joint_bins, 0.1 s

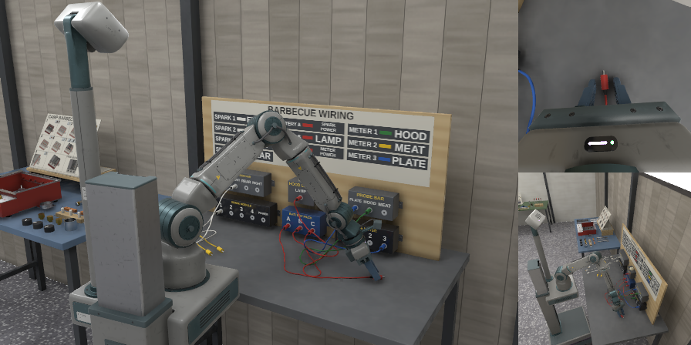R joints 22 52 -26 103 67 3 -30, 483 -448 21, 18 -49 -85, -94 -34 -1, 32. Torso joints 549. Camera -1039 -737 773, 88 40 -27, 41 -91 -2

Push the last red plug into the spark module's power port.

129 129 129 127 128 127 128 75 128
